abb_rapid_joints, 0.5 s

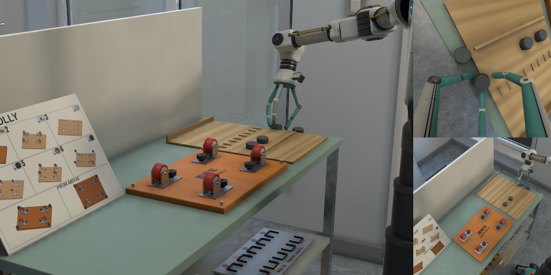R joints 44 70 -52 54 105 -80 -45, 456 -658 26, 10 38 -92, 93 29 22, 54, tips 0 -33 199, 29 17 199, -29 17 200. Torso joints 470. Base. Camera 143 1662 636, 23 -93 -27, -97 -24 0
MoveAbsJ [43.7,70.3,-52.0,53.9,105.3,-79.6,-44.8], vmax, fine, tool0;
g_MoveTo 54.0;
Set_thumb [0.0,-33.3,199.3];
Set_index [28.9,16.7,199.5];
Set_middle [-29.1,16.9,199.7];
Set_torso [470.3];
Set_base [0.0,0.0,0.0];

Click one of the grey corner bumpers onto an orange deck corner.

MoveAbsJ [43.7,70.3,-51.9,53.8,105.3,-79.5,-44.9], vmax, fine, tool0;
g_MoveTo 21.3;
Set_thumb [0.0,-17.9,199.4];
Set_index [16.3,9.2,199.5];
Set_middle [-14.7,9.0,199.7];
Set_base [0.0,0.1,0.0];
